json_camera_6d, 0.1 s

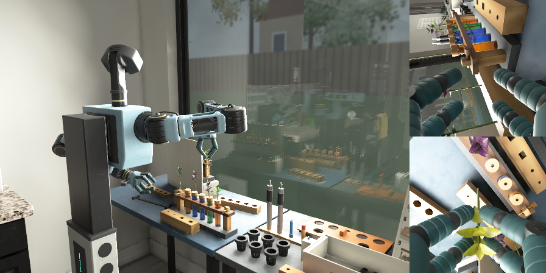R 11 86 1519, 2 98 18, -99 3 -10, 4, tips 19 -11 130, 19 9 130, -19 12 130, -19 -11 130. L -277 255 1670, 87 31 -40, -16 92 36, 30, tips 19 23 131, 19 -23 131, -19 -23 131, -19 23 131. Base. Camera 673, -2 -98 -18
{"right": {"position": [0.011, 0.086, 1.519], "rotation": [0.102, 0.177, -0.979, -0.995, 0.035, -0.098], "gripper": 0.004, "thumb": [0.019, -0.011, 0.130], "index": [0.019, 0.009, 0.130], "middle": [-0.019, 0.012, 0.130], "ring": [-0.019, -0.011, 0.130]}, "left": {"position": [-0.277, 0.255, 1.670], "rotation": [-0.475, 0.247, -0.845, -0.160, 0.920, 0.359], "gripper": 0.030, "thumb": [0.019, 0.023, 0.131], "index": [0.019, -0.023, 0.131], "middle": [-0.019, -0.023, 0.131], "ring": [-0.019, 0.023, 0.131]}, "base": [0.000, 0.000, 0.000]}

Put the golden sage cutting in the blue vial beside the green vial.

{"right": {"position": [0.000, 0.081, 1.497], "rotation": [0.324, 0.164, -0.932, -0.946, 0.072, -0.316], "gripper": 0.000, "thumb": [0.018, -0.006, 0.128], "index": [0.019, 0.000, 0.125], "middle": [-0.019, 0.001, 0.126], "ring": [-0.019, 0.000, 0.125]}, "left": {"position": [-0.277, 0.255, 1.670], "rotation": [-0.475, 0.247, -0.845, -0.161, 0.919, 0.360], "gripper": 0.030, "thumb": [0.019, 0.023, 0.131], "index": [0.019, -0.023, 0.131], "middle": [-0.019, -0.024, 0.131], "ring": [-0.019, 0.023, 0.131]}, "base": [0.000, 0.000, 0.000]}
